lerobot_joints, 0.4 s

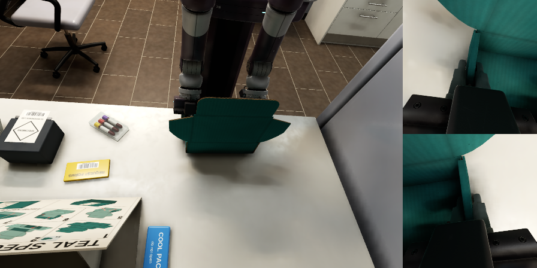R joints -3 59 27 102 3 -44 -5, 485 -175 27, 59 -1 -81, 7 -100 6, 15. L joints -29 64 18 103 31 -43 1, 480 45 36, 63 5 -78, 5 -100 -2, 16. Torso joints 752. Base. Camera 872 -185 607, -56 8 -83, 0 99 10
{"right_j1.pos": -3.1, "right_j2.pos": 59.4, "right_j3.pos": 27.0, "right_j4.pos": 101.8, "right_j5.pos": 3.4, "right_j6.pos": -44.3, "right_j7.pos": -5.0, "right_grip.pos": 16, "left_j1.pos": -29.1, "left_j2.pos": 64.0, "left_j3.pos": 17.8, "left_j4.pos": 102.5, "left_j5.pos": 31.0, "left_j6.pos": -42.5, "left_j7.pos": 1.3, "left_grip.pos": 17, "t1.pos": 751.7, "forward.pos": 0.0, "left.pos": 0.0, "turn_left.pos": 0.0}

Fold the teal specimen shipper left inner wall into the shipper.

{"right_j1.pos": -4.6, "right_j2.pos": 60.5, "right_j3.pos": 27.7, "right_j4.pos": 101.1, "right_j5.pos": 6.9, "right_j6.pos": -47.5, "right_j7.pos": -7.0, "right_grip.pos": 8, "left_j1.pos": -29.9, "left_j2.pos": 64.8, "left_j3.pos": 17.0, "left_j4.pos": 101.9, "left_j5.pos": 35.0, "left_j6.pos": -41.9, "left_j7.pos": -2.1, "left_grip.pos": 9, "t1.pos": 751.0, "forward.pos": -0.1, "left.pos": -0.1, "turn_left.pos": 0.0}
